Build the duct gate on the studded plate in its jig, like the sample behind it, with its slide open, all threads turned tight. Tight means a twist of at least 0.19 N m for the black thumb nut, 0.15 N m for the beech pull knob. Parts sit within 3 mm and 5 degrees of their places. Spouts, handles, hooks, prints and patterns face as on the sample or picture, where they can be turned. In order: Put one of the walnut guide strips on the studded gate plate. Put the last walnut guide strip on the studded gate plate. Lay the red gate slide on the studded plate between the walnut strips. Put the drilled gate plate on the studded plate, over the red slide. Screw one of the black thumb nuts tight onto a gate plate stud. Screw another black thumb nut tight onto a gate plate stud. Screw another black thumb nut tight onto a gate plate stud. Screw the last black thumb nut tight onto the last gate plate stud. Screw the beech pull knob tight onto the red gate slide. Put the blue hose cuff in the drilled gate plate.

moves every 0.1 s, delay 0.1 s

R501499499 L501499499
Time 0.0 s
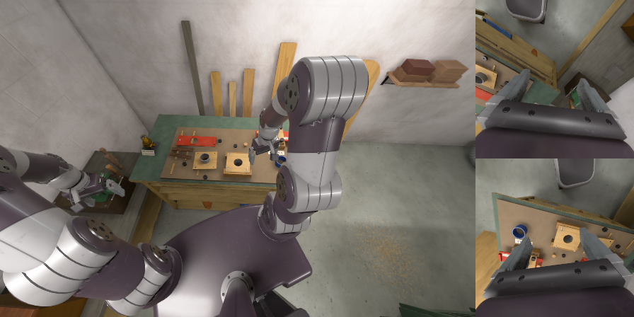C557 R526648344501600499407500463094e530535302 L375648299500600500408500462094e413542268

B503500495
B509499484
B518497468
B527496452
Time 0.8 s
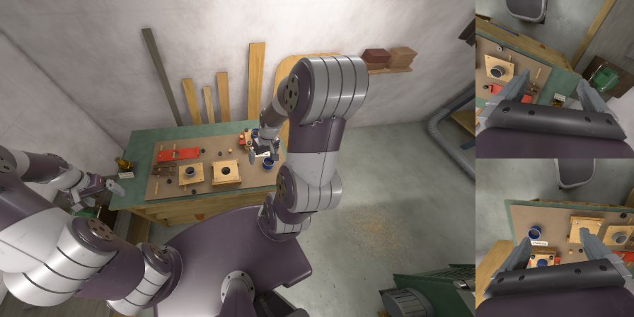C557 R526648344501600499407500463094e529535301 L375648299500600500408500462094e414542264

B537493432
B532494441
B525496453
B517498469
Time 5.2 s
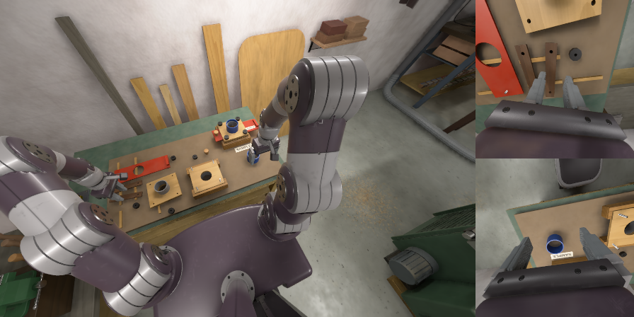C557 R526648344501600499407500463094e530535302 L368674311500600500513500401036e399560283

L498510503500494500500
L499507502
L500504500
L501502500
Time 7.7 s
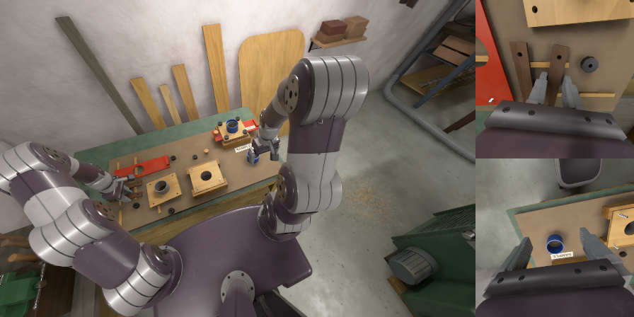C557 R526648344501600499407500463094e530535302 L367686313500600500522500402025e395570288

hold
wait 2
L500492499
L501484499
L507473500
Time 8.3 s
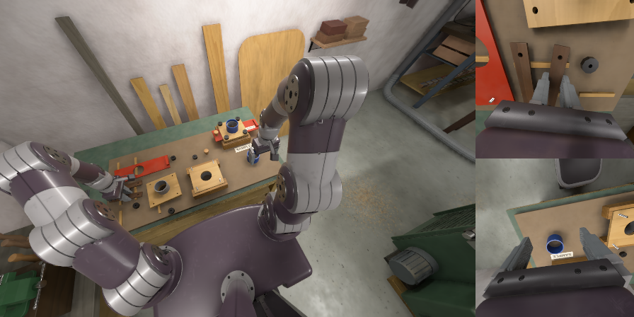C557 R526648344501600499407500463094e530535302 L367685313500600500522500402025e396569288

L516466501500499499500
L530467502500498499500
L543473504500498500500
L550482505500497500500
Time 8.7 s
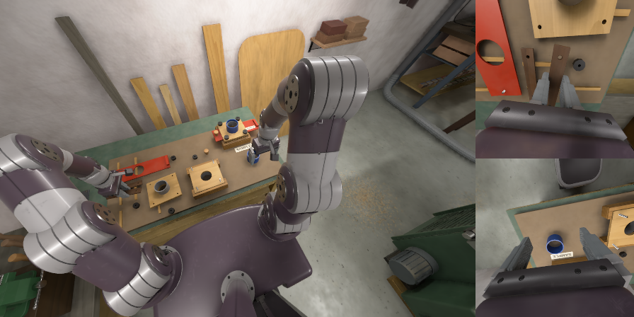C557 R526648344501600499407500463094e530535302 L373673314500600500523500403025e403559285

L553489505500497499500
L555493505500497499500
L554493505500497499500
L554493505500497499500
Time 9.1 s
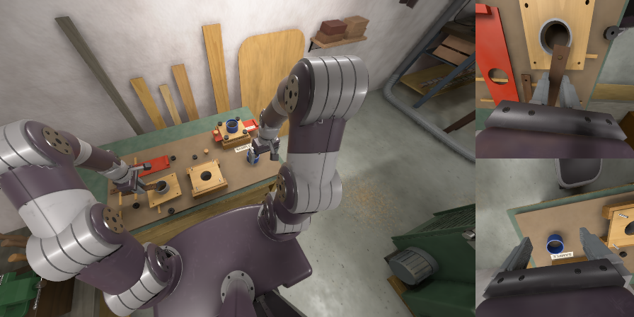C557 R526648344501600499407500463094e530536302 L394668316499600500527500404025e416551286

L554493505500497499500
L555493505500497499500
L555493505500497498500
L555494505500497498500
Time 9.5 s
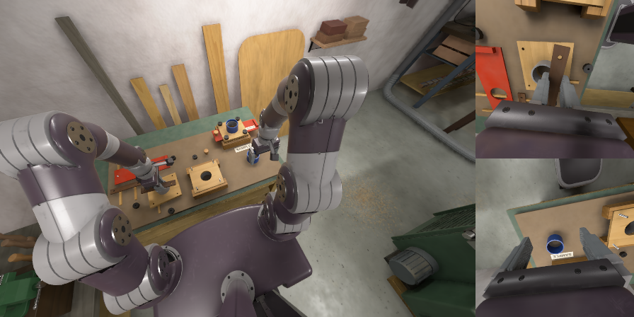C557 R526648344501600499407500463094e529536302 L416665319498600500531500405025e429547286

L555494505500497499500
L554493505500497499500
L554493504500497499500
L554494504
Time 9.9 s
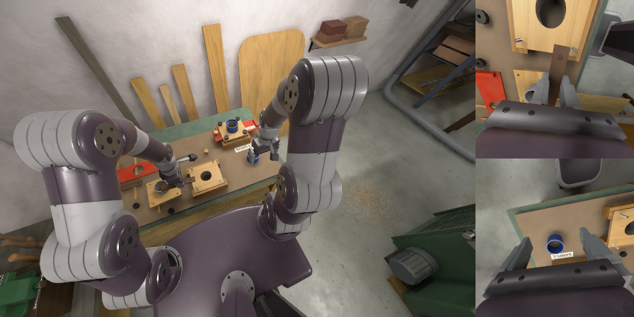C557 R526648344501600499407500463094e529536302 L438662322499600500535500406025e442545286

L553495505500498498500
L546498504500498498500
L537501503
L526505502501499499500
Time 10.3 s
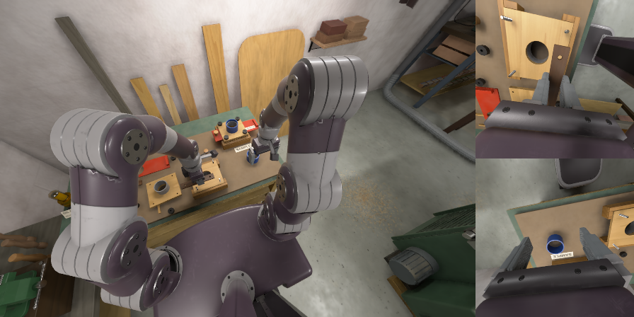C557 R526648344501600499407500463094e529536302 L459661324499600499538500408025e452546286

L517507502
L508508500
L503506499
L500505499
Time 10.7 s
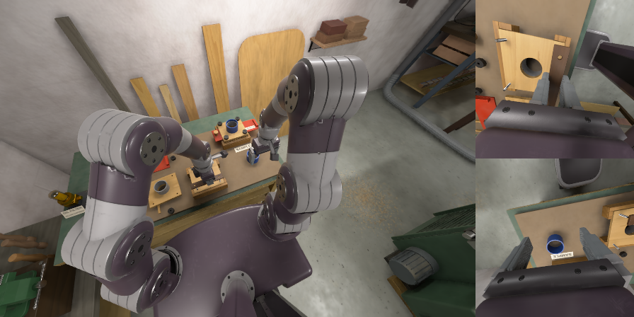C557 R526648344501600499407500463094e529536302 L466663325500600500539500408025e457548288

hold
L500501499
L500500499
hold
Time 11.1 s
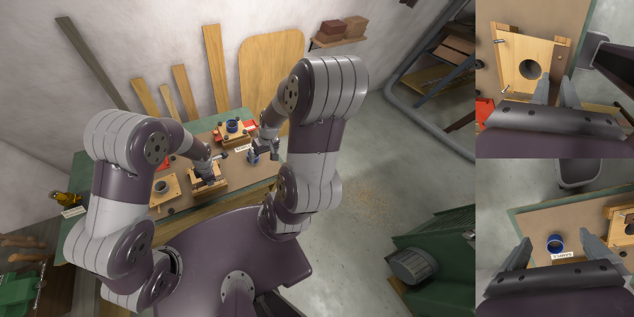C557 R526648344501600499407500463094e529536302 L467665325500600500539500408025e457549289

hold
hold
hold
L498499499
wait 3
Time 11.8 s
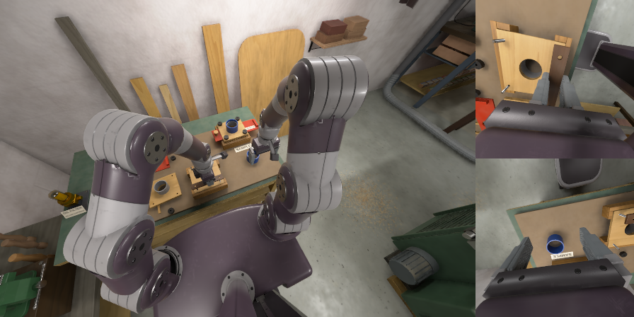C557 R526648344501600499407500463094e529536302 L466665325500600500539500408025e457549289

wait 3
L500501499
L500503499
L500504500500501500500
L499505500
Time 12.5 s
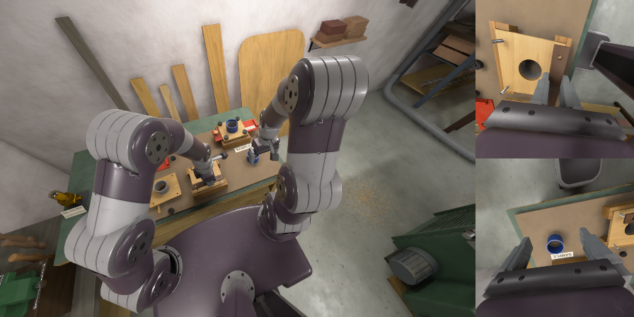C557 R526648344501600499407500463094e529536302 L466666325500600500539500408025e457549290

L499505499
L500505499
L500505499
L500505499
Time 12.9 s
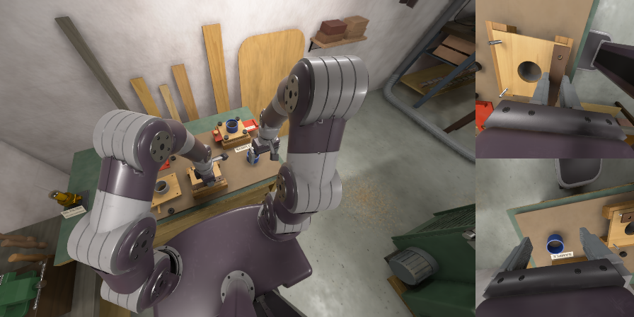C557 R526648344501600499407500463094e529536302 L466668326500600500538500408025e457551291

L499505499
L499505499
L500505499
L500505499
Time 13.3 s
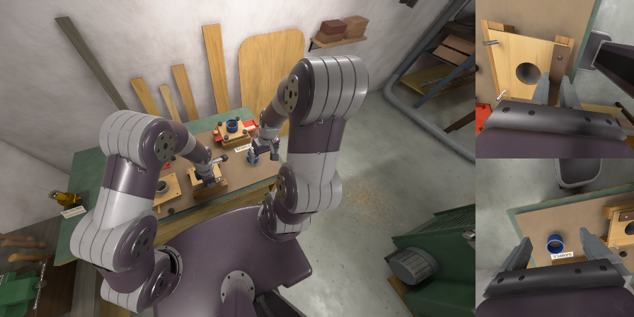C557 R526648344500600499407500463094e529536302 L466671326500600500538500408025e458552293

L500505498
L499505498
L499505499
L500505499
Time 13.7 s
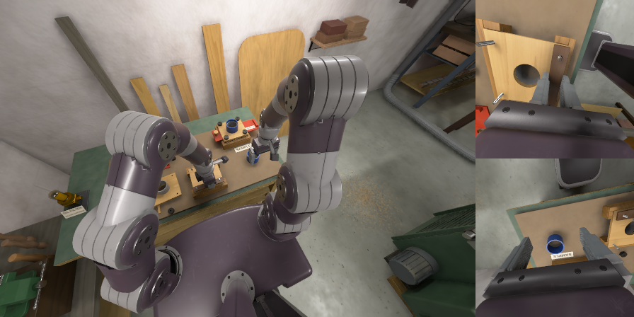C557 R526648344500600499407500463094e529536302 L466673325500600500538500408025e458554294

L500505499
L500505499
L499505499
L499505499
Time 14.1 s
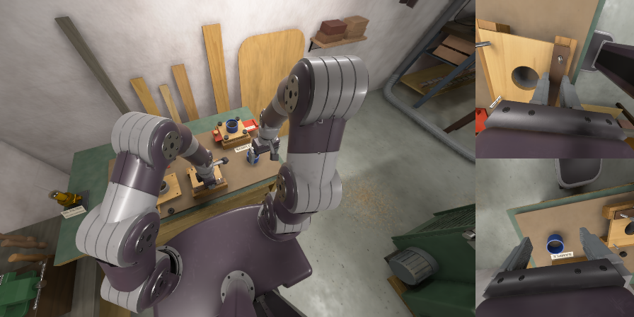C557 R526648344500600499407500463094e529536302 L466676326500600500538500408025e459556296

hold
L500499499
hold
hold
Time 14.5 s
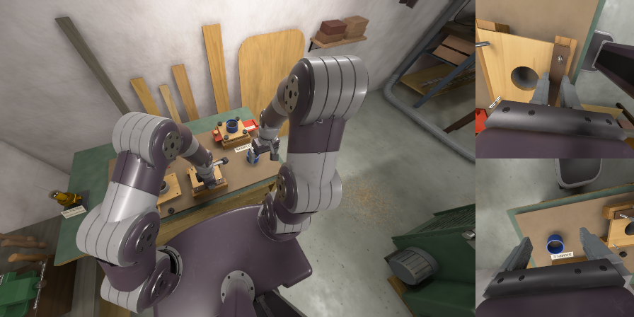C557 R526648344500600499407500463094e529536302 L466676326500600500538500408025e459556296

hold
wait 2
L499499498500500500512
hold
hold
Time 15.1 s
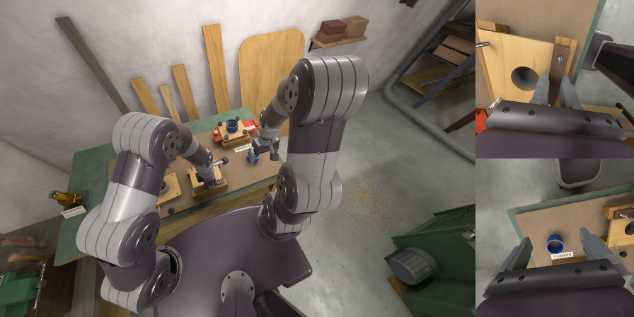C557 R526648344500600499407500463094e529535302 L466676326500600500538500408033e459556296

hold
L500497499
L500489499
L498479499
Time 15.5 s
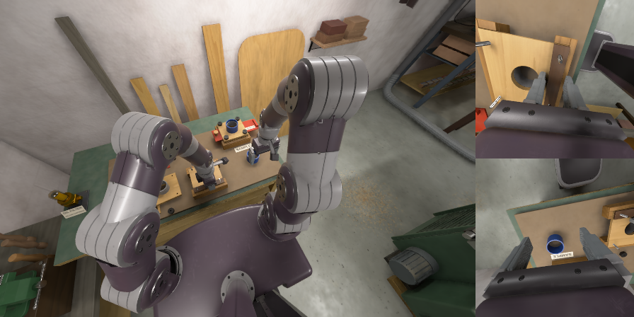C557 R526648344500600499407500463094e529535302 L466675325500600500538500408037e459556296

L491467499
L481462499
L465470498
L452485498
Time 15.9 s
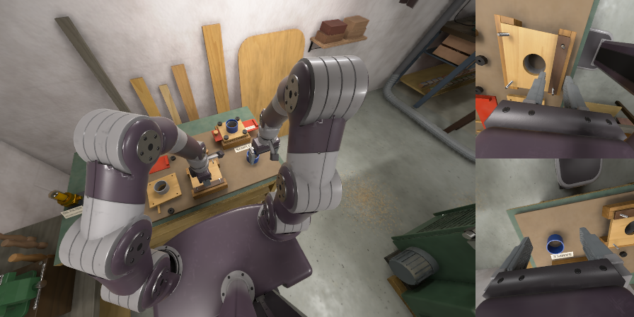C557 R526648344500600499407500463094e529536302 L461662326500600500538500407037e454548289

L445498499
L444506500
L444509499
L444510499
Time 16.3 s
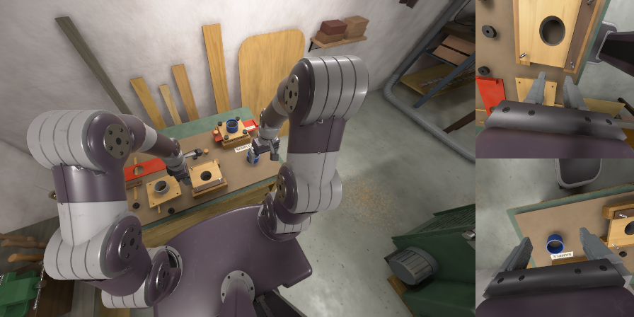C557 R526648344500600499407500463094e529536302 L440662325501600500538500408037e443546287

L444510499
L444510498
L444510499
L444510499
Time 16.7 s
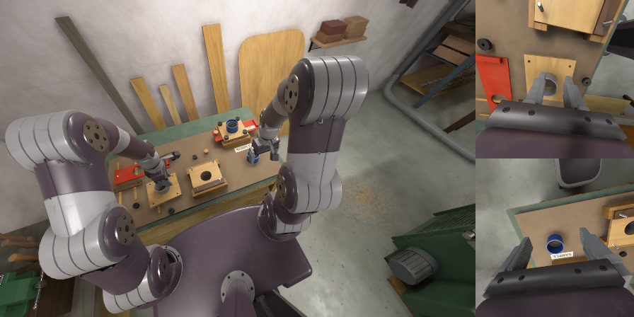C557 R526648344500600499407500463094e529536302 L417666325501600500538499408037e430549289

L444509499
L444509498
L444510498
L444510499
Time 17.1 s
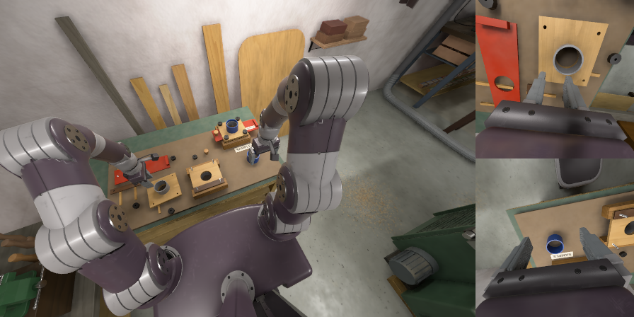C557 R526648344500600499407500463094e530535302 L394670325501600500538499408037e417555290

L445510499
L446510499500501501500
L452509499
L461508499
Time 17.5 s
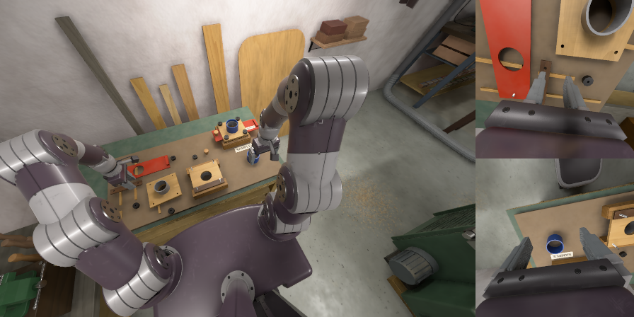C557 R526648344500600499407500463094e530535302 L372674325501600500538499407037e404563290

L471507499
L481506499
L489504499
L493503499
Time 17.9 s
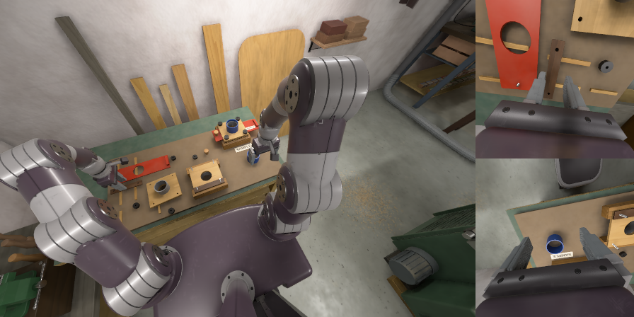C557 R526648344501600499407500463094e530535302 L361677325501600500537499407037e397570290

L496503499
L499502499
hold
hold
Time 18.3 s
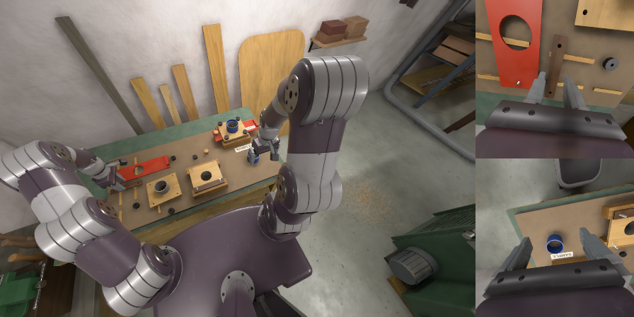C557 R526648344501600499407500463094e530535302 L360678324501600500537499407037e395572290

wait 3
L501499500
L502499500
hold
hold
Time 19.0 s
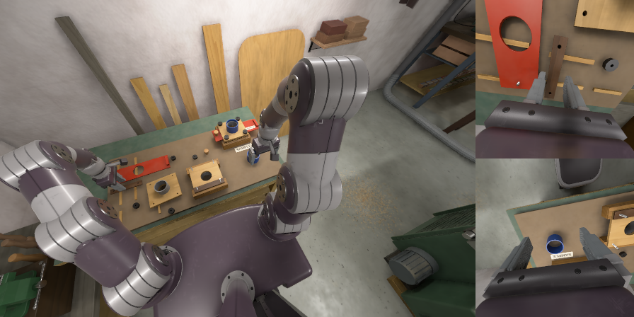C557 R526648344501600499407500463094e530535302 L360678324500600500537500407037e395572291

hold
L501504500
L501509501
L501512501
L501513501
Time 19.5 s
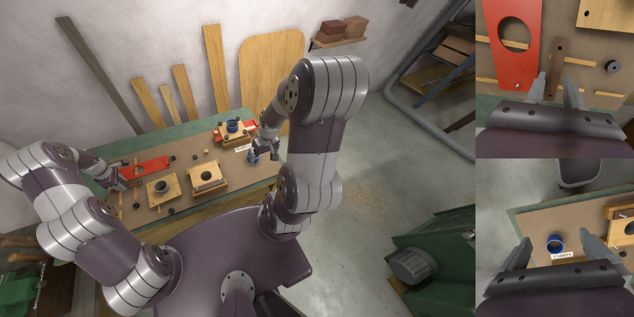C557 R526648344501600499407500463094e530535302 L360681325500600500537500407037e395573291

L501511500
L501509499
L501505499
hold
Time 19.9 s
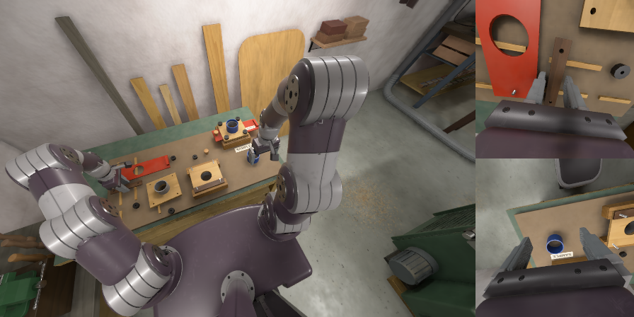C557 R526648344501600499407500463094e530535302 L360686325500600500537499407037e394577292

hold
hold
L501499499500500500463
hold
hold
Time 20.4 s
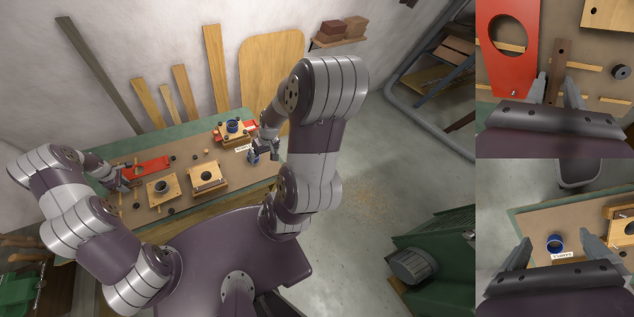C557 R526648344501600499407500463094e530535302 L360686325500600500537500407025e394577293

hold
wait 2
L501491500
L503482500
L511472502
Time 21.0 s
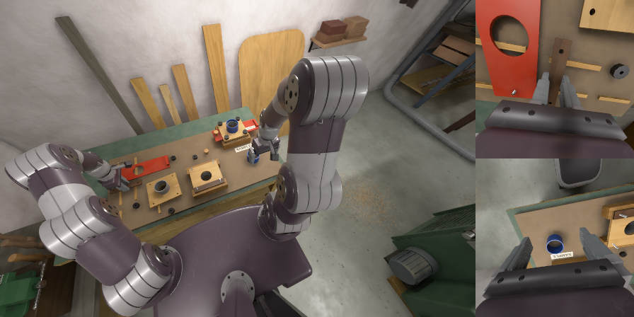C557 R526648344501600499407500463094e530535302 L361684325500600500537500407025e394576292

L522468504
L536471508500500500500
L546478511
L553485513
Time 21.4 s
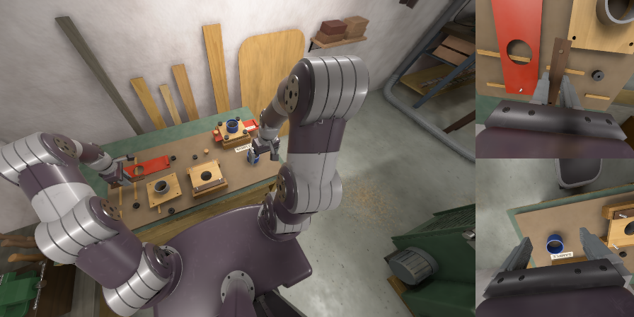C557 R526648344501600499407500463094e530535302 L371672328500600500538500407025e401566291

L554489514
L555492514
L555492514
L555492513
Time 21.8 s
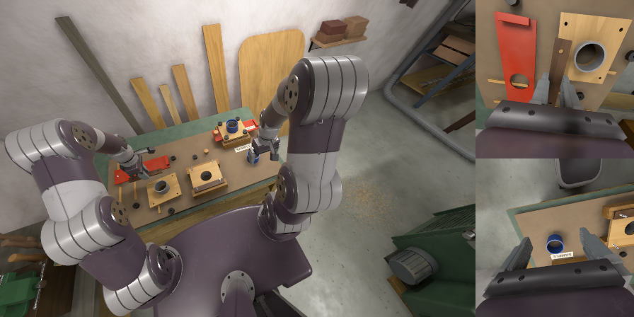C557 R526648344501600499407500463094e530535302 L393668334499600500538500407025e414559294

L555492513
L555492513
L555492513
L555492513
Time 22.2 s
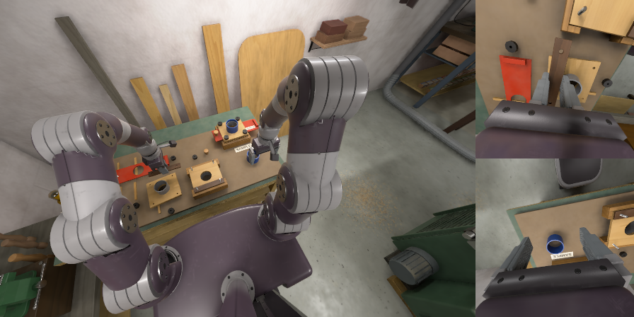C557 R526648344501600499407500463094e529535302 L415665340499600500538500407025e427556296

L555492514
L555492514500499499500
L554493513
L548496512
